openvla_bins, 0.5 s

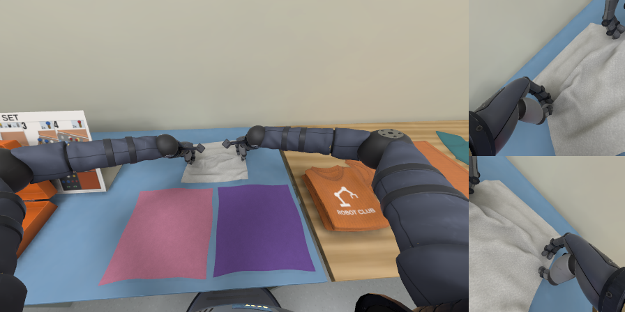R 33 0 722, -1 69 73, -26 -70 66, 23, tips 15 29 123, 24 67 125, 7 68 125, -10 40 62, -21 39 57. L -194 25 699, 0 68 74, -3 74 -68, 0, tips 16 -42 122, 23 -56 124, 6 -56 124, -10 -42 56, -22 -42 51. Base. Head -3 46. Camera 532, 0 -70 -72

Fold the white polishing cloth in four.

128 128 128 128 128 128 34 129 140 126 127 122 127 128 123 127 128 128 127 128 129 128 128 128 128 128 128 128 0 128 128 128 128 128 128 128 128 128 128 128 128 128 128 128 128 128 128 128 128
